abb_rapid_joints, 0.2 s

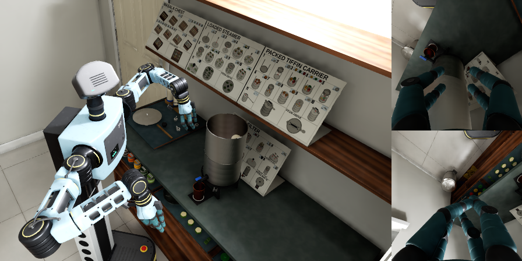R joints 86 90 -68 136 -89 91 137, 383 -309 357, 29 0 -96, 0 100 0, 0, tips 18 21 124, 19 31 140, -19 10 140, -19 -10 140. L joints 97 90 -79 136 -89 91 136, 384 308 359, 29 0 -96, 0 100 0, 43, tips 19 30 131, 19 -30 131, -19 -29 131, -19 29 131. Torso joints 841. Base. Camera 599 -938 1317, -12 78 -62, 98 18 5
T_ROB_R: MoveAbsJ [86.1,89.6,-68.2,136.2,-89.4,90.8,136.6], vmax, fine, tool0;
T_ROB_R: g_MoveTo 0.0;
T_ROB_R: Set_thumb [18.2,21.1,123.6];
T_ROB_R: Set_index [18.6,30.9,139.6];
T_ROB_R: Set_middle [-18.6,10.3,139.5];
T_ROB_R: Set_ring [-18.6,-10.0,139.6];
T_ROB_L: MoveAbsJ [96.7,89.5,-78.5,136.2,-89.3,90.7,136.4], vmax, fine, tool0;
T_ROB_L: g_MoveTo 43.4;
T_ROB_L: Set_thumb [18.6,30.1,130.8];
T_ROB_L: Set_index [18.6,-29.5,131.0];
T_ROB_L: Set_middle [-18.6,-29.3,130.6];
T_ROB_L: Set_ring [-18.6,29.4,130.7];
Set_torso [840.7];
Set_base [0.0,0.0,0.0];

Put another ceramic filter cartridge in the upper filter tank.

T_ROB_R: MoveAbsJ [86.1,89.6,-68.2,136.1,-89.4,90.8,136.5], vmax, fine, tool0;
T_ROB_R: Set_thumb [18.2,27.9,118.0];
T_ROB_R: Set_index [18.6,21.7,138.8];
T_ROB_R: Set_middle [-18.6,9.8,139.6];
T_ROB_R: Set_ring [-18.6,-9.3,139.4];
T_ROB_L: MoveAbsJ [96.7,89.3,-78.5,136.0,-89.3,90.8,136.5], vmax, fine, tool0;
T_ROB_L: g_MoveTo 43.3;
T_ROB_L: Set_thumb [18.5,30.3,130.8];
T_ROB_L: Set_index [18.6,-29.6,130.9];
T_ROB_L: Set_middle [-18.6,-29.6,130.6];
T_ROB_L: Set_ring [-18.6,29.5,130.8];
Set_base [1.0,-3.0,0.6];
